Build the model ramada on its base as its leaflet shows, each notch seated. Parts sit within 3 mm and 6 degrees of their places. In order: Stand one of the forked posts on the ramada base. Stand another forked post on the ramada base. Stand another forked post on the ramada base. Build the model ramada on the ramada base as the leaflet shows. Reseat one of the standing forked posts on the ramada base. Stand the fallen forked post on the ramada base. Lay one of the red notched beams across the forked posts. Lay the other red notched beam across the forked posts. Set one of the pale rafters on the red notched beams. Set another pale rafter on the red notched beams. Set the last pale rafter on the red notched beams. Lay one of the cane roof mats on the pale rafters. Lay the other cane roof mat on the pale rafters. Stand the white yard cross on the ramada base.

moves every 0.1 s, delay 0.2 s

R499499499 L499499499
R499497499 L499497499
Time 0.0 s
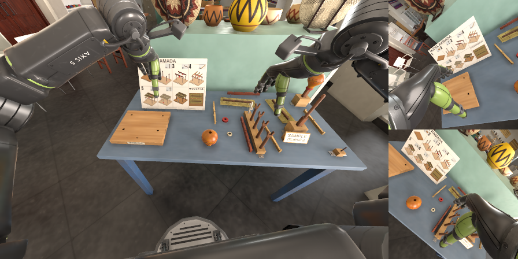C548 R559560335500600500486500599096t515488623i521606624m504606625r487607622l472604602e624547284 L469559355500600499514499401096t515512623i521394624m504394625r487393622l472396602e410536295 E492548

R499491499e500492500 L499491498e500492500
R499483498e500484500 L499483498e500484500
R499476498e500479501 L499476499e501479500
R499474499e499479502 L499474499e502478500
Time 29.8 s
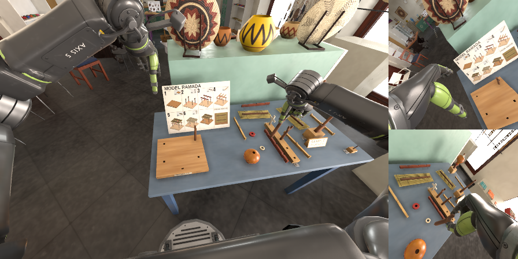C548 R597597353501600500582499557010t515529624i515562626m506545563r490543556l478542550e626558280 L469555355500600499514499401096t515512623i521394624m504394625r487393622l472396602e410534295 E492548

R446504492500487501500 L499497499
R446504492500487500500 L499496498
R446504493500487500500 L499496498
R445504493500487500500 L499496499
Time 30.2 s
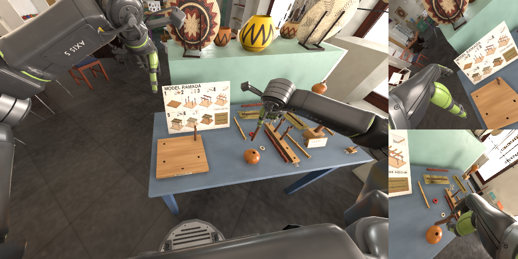C548 R573599350500600501569499573010t515529624i515562626m506545563r490543556l478542550e620560289 L469554355500600499514499401096t515512623i521394624m504394625r487393622l472396602e411534295 E492548

R445504492499487500500e472502528 L499496499
R445504492500487500500e470491528 L499496498
R446503493500488500500e470485527 L499496498
R446503492500487500500e465485526 L499496498
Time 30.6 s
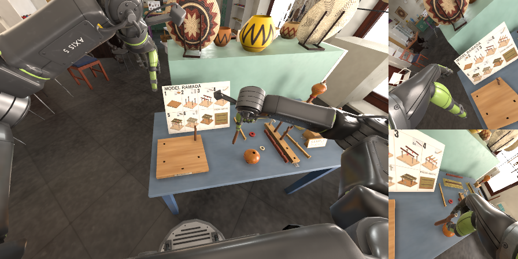C548 R549602348500600500553500585010t515529624i515562626m506545563r490543556l478542550e609563301 L470553355500600499514499401096t515512623i521394624m504394625r487393622l472396602e411533295 E492548

R446503492500487501500e464492523 L499496498
R446504493500487501500 L499496498
R447505493500488500500 L500496499
R446504492500487500500 L500496499
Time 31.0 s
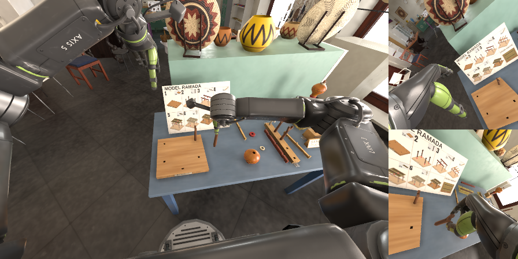C548 R526604345500600500536500593010t515529624i515562626m506545563r490543556l478542550e594557312 L470552354500600499514499401096t515512623i521394624m504394625r487393622l472396602e412532294 E492548

R446504492500487501500t502519494 L500496499
R446504493500487501500 L500496498
R447505493500487500500 L500496498
R447505492501487500500 L500496499
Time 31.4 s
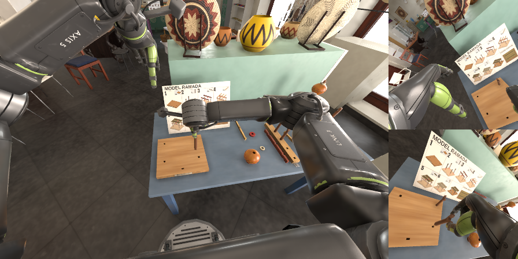C548 R505606343500600500519500598010t515529624i515562626m506545563r490543556l478542550e576558319 L470551355500600499514499401096t515512623i521394624m504394625r487393622l472396602e412531294 E492548

R447507492501487501500 L500495499
R448510493500487501500 L501495498
R456513494500489501500 L501496498
R467515495500492501500 L501497499
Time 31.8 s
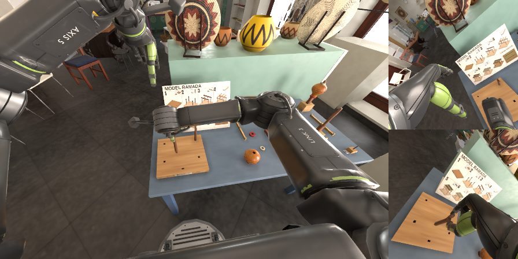C548 R481609340501600500499500600009t515529624i515562626m506545563r490543556l478542550e557559322 L470549355500600499514499401096t515512623i521394624m504394625r487393622l472396602e413531294 E492548

R480514497500495501500
R492510498
R499505499
hold
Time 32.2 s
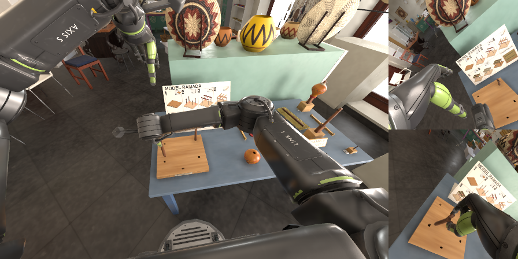C548 R465616338500600500486501599009t515529624i515562626m506545563r490543556l478542550e545562321 L470548355500600499514499401096t515512623i521394624m504394625r487393622l472396602e413530294 E492548

R502500499
hold
R501499499
hold
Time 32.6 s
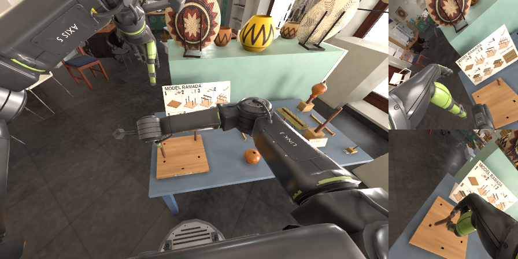C548 R465618338500600500486500599009t515529624i515562626m506545563r490543556l478542550e544563320 L470548355500600499514499401096t515512623i521394624m504394625r487393622l472396602e413530294 E492548

L501498499
R503499499 L502498498
L502498497
hold
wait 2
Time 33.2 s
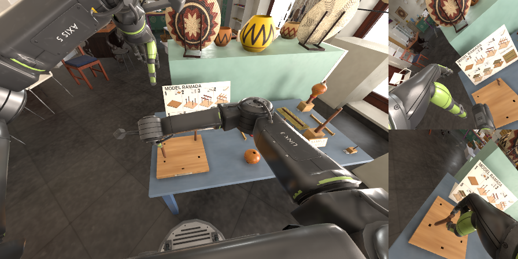C548 R465618338500600500486500599009t515529624i515562626m506545563r490543556l478542550e545563320 L470548354500600499514499401096t515512623i521394624m504394625r487393622l472396602e413530294 E492548

Rt502518495l501499502
hold
hold
Rl501499501
Rl501499501
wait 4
R498503498500499500500
R496508497499499501500e496510498
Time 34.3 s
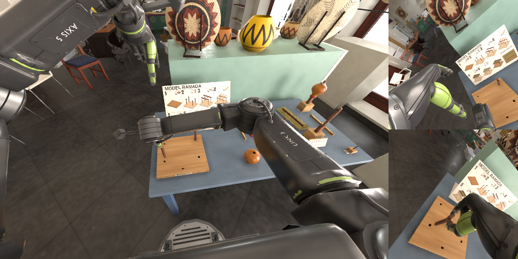C548 R465618338500600500486500599009t515529624i515562626m506545563r490543556l479540552e545563320 L470548354500600499514499401096t515512623i521394624m504394625r487393622l472396602e413530294 E492548

R495511497
R496510498499500501500
R499509498
R500508499
